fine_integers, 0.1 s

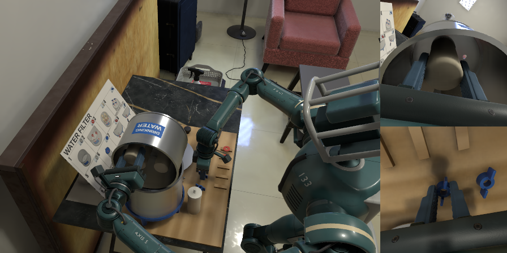R 417 -171 776, 0 0 -100, -1 100 0, 20. L 606 42 1082, 2 -100 3, -91 -1 40, 46. Base. Camera 333 682 1836, 12 -72 -69, -98 -20 3
41724,-17102,77597,-119,31399,52,2002,60626,4224,108167,13659,-8724,9190,4627,0,0,0

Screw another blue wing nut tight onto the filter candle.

41728,-17071,77602,-120,31396,54,0,60581,2007,108152,13635,-8705,9205,3646,5,-12,-1
